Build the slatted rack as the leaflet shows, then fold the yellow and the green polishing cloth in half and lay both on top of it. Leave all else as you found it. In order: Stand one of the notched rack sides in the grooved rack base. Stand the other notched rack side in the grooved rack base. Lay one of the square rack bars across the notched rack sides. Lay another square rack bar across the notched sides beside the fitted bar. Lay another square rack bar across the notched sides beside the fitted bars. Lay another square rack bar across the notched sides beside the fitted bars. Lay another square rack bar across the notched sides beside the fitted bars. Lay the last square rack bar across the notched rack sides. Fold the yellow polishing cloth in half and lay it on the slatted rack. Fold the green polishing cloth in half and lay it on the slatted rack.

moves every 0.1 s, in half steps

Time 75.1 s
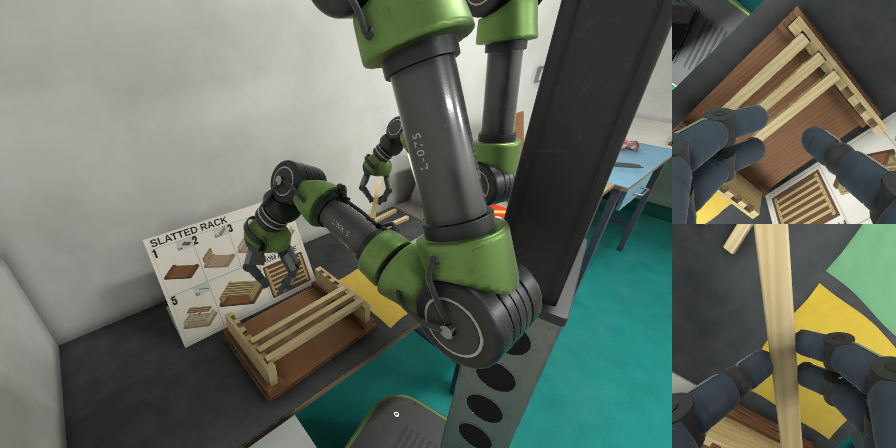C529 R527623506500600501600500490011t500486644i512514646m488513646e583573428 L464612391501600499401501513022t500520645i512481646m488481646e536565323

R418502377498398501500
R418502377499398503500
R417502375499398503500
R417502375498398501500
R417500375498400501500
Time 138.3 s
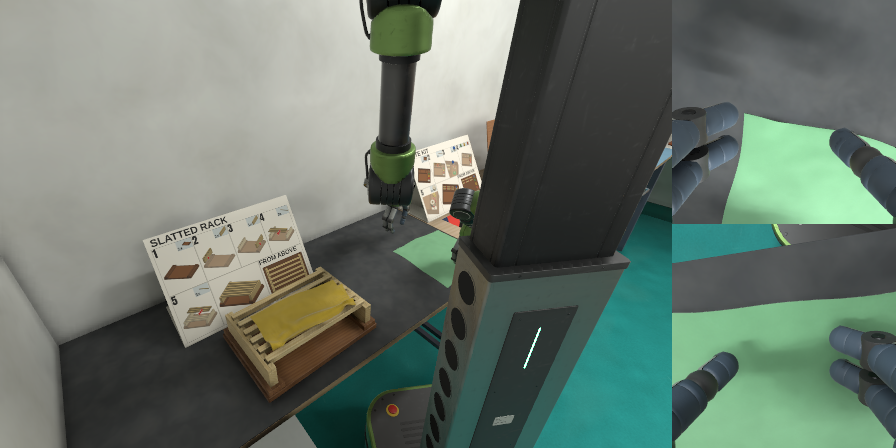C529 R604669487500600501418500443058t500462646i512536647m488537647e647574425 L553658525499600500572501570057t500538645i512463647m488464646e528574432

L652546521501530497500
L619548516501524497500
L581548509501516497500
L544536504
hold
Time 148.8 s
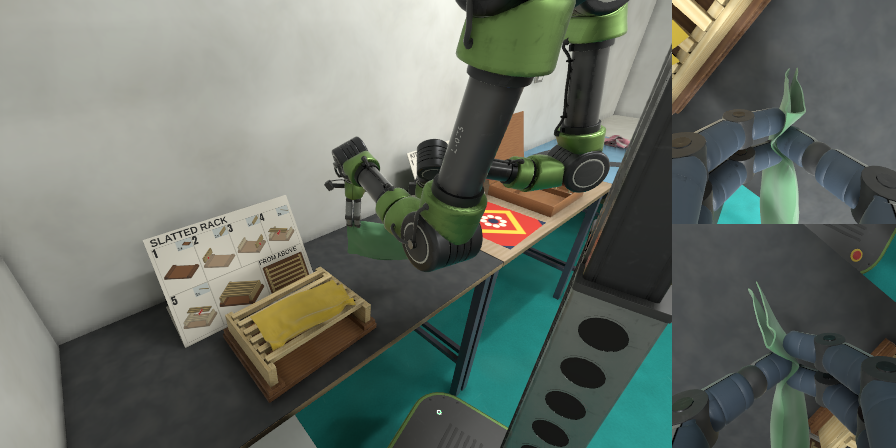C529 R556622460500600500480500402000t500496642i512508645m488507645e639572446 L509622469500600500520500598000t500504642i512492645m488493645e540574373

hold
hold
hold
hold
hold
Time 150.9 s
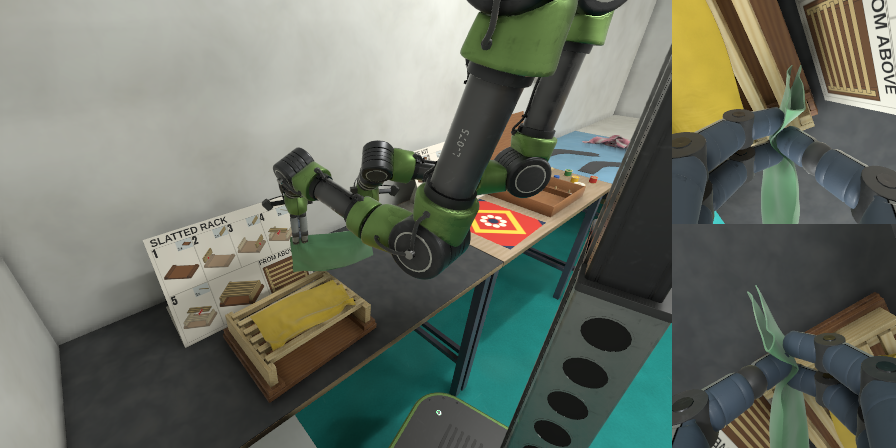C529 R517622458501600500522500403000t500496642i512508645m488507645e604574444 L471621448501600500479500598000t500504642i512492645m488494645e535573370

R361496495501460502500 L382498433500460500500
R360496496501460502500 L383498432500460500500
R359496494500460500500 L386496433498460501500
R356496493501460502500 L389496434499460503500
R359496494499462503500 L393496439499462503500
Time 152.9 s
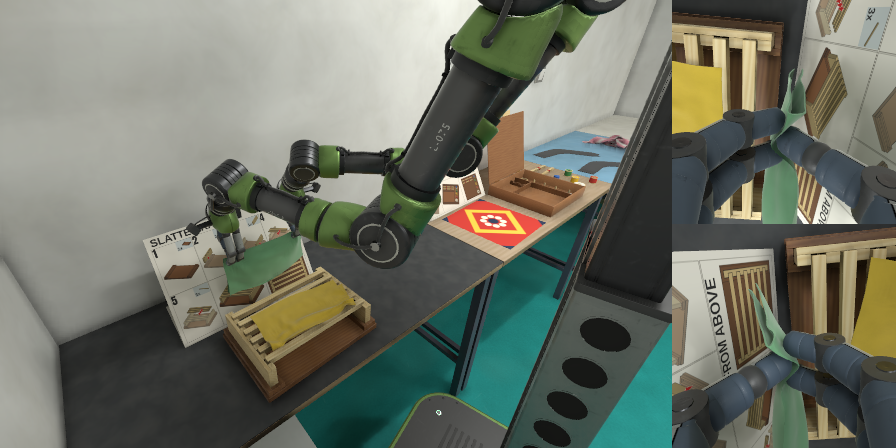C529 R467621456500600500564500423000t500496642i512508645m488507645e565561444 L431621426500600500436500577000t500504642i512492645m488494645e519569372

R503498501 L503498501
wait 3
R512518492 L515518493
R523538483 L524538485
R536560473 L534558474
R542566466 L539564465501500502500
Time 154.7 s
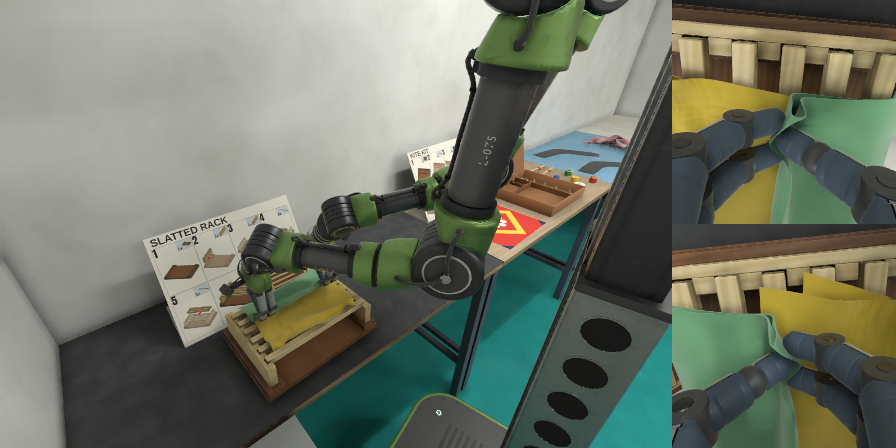C529 R488647434500600500564500423000t500496642i512508645m488507645e581568438 L451647404500600500436499577000t500504642i512492645m488494645e542575360

R531514466t500501499i500496498m500498499 L531514466t500499499i500502499m500502498
Rt500488502i500508500m500509501 L520506480t500512503i500491501m500490501
R511502491t500479503i500516501m500517501 L511502491t500520504i500484502m500482502
R508500494t500478503i500518501m500518501 L508500494t500522504i500483502m500481502
R512502488t500486502i500512501m500512501 L512500488t500514502m500488501
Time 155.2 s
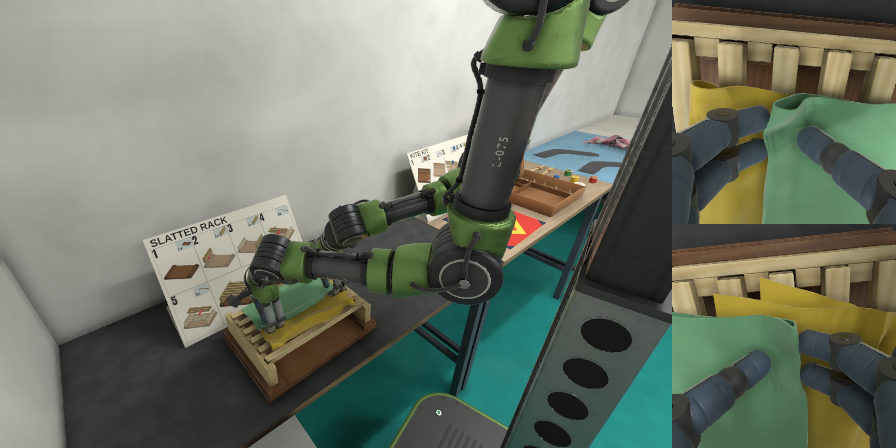C529 R491649430500600500564500423017t500483644i512517646m488517646e584569437 L455649399500600500436500577017t500517645i512483646m488483646e547575358

R519502483 L519500483t500506500
R526502475t500499500 L526500475i500498500
R529500472t500496500i500504500m500505500 L528500470t500503500i500496500m500497500
R531498466t500488500i500512500m500512500 L529498467t500511500i500488500m500488500
R529496467 L531498466t500511500
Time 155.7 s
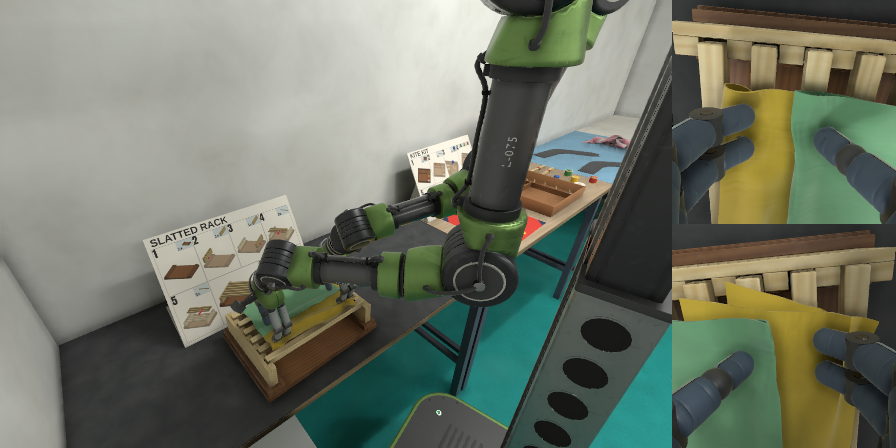C529 R495649426500600500564500423038t500472646i512527646m488527647e587570436 L458649395500600500436500577037t500528646i512474647m488474647e551575356

R528488470 L526488471
R524478476 L524478476
R517460484t500499500 L517460484
R511444491 L512444488
R506432495 L506432495
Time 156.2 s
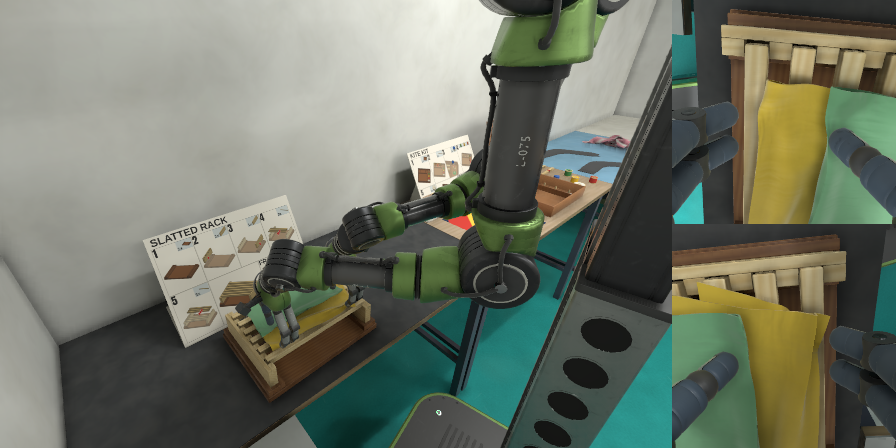C529 R499644421500600500564501423058t500462646i512537646m488537646e590571436 L463645390499600500436499577057t500538646i512463647m488464647e557574355

R503426501 L503426501
R499434503 L502434504
R498448505 L500448504
hold
R501484502 L501484502
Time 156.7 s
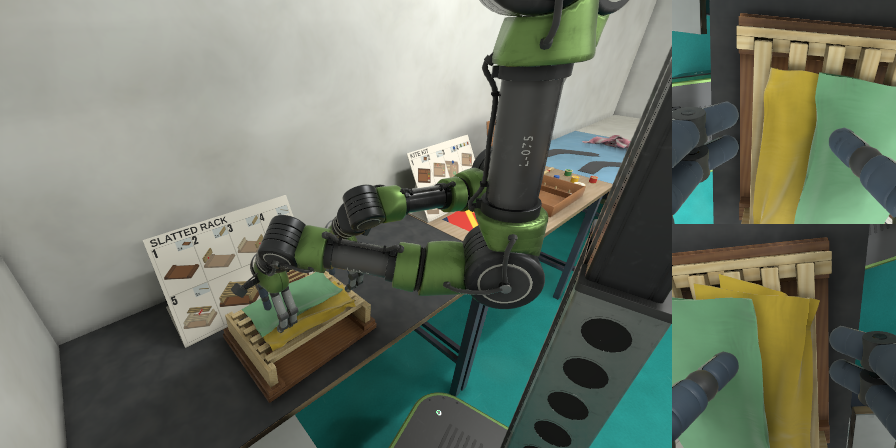C529 R499634421500600500564500423058t500462646i512537646m488537646e592572436 L463634390499600500436500577057t500538646i512463647m488463647e558574355

hold
hold
hold
hold
R503476501 L503474501
R503450501 L503450501
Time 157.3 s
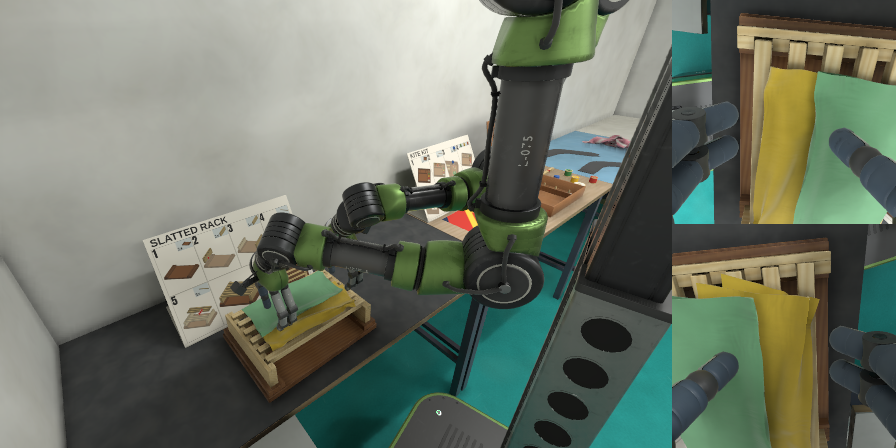C529 R499632421500600500564500423058t500462646i512537646m488537646e592572436 L463632390500600500436500577057t500538645i512463647m488463647e558574355

R503420501 L503418501
R504402500 L503402501
R504404500 L502404499
R503420501 L502418499
R503448501 L502446499
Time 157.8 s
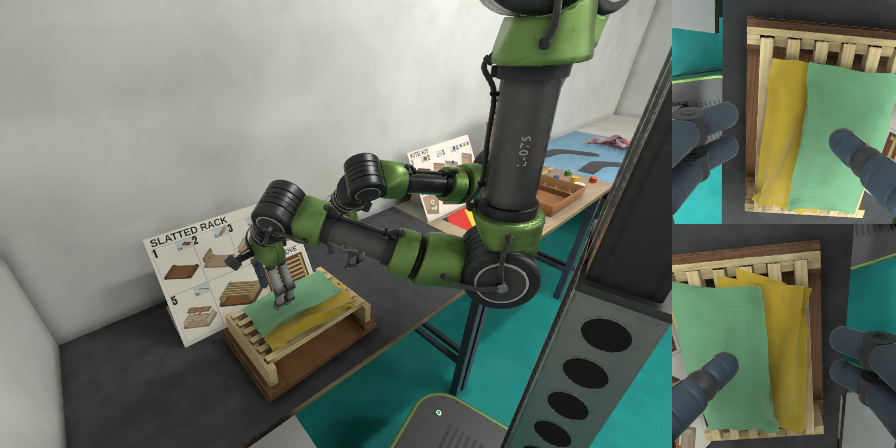C529 R499616421499600500564500423058t500462646i512537646m488537646e591571436 L462616390499600500436499577057t500538646i512463647m488463647e557574355

hold
R503488501
hold
hold
hold
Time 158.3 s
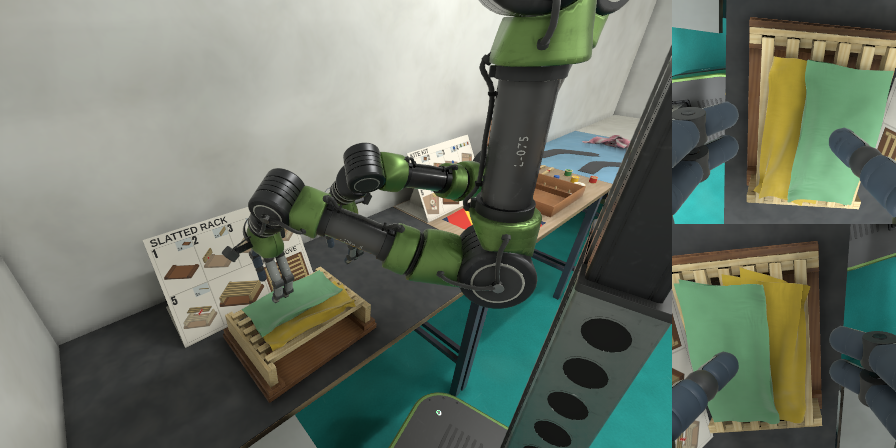C529 R499612421500600500564500423058t500462646i512537646m488537646e591571436 L462613390500600500436500577057t500538646i512463647m488463647e556575355

hold
hold
hold
hold
hold
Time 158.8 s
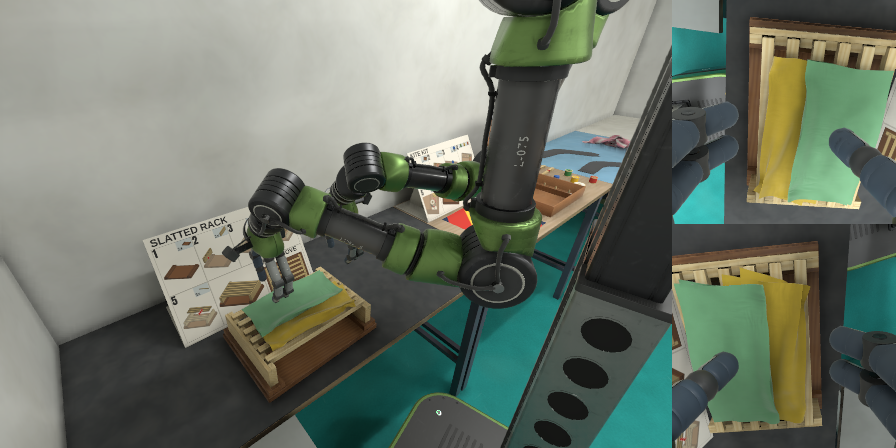C529 R499612421500600500564500423058t500462646i512537646m488537646e591571436 L462613390500600500436500577057t500538645i512463647m488463647e556575355

hold
hold
hold
hold
hold
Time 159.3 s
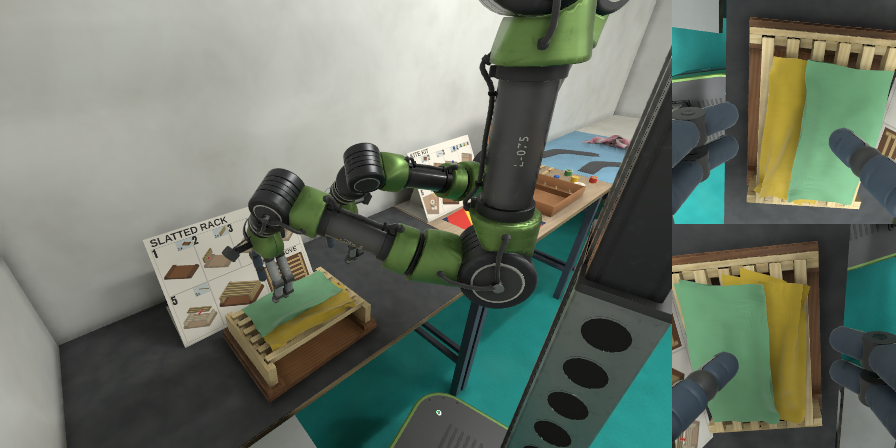C529 R499612421500600500564500423058t500462646i512537646m488537646e591571436 L462613390500600500436500577057t500538646i512463647m488463647e556575356

done
